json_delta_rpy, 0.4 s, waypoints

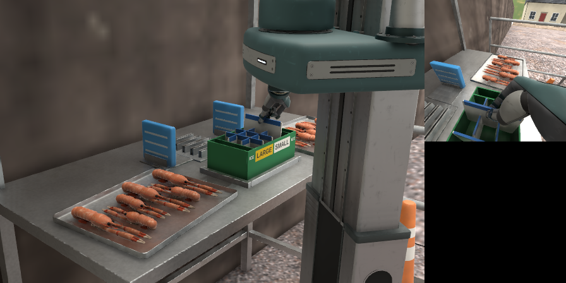R -24 -442 140, 42 -37 -83, -83 -52 -18, 0, tips 15 38 125, 16 52 126, 6 43 68. Base. Camera 383 856 522, -18 -93 -32, -98 19 0

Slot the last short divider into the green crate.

{"arm": {"position": {"x": -0.2, "y": -0.1, "z": -13.1}, "grip": 0.01, "thumb": {"thumb_x": 0.5, "thumb_y": 5.5, "thumb_z": -1.6}, "index": {"index_x": 1.0, "index_y": -5.8, "index_z": -1.8}, "middle": {"middle_x": 0.0, "middle_y": 0.0, "middle_z": 0.6}}}
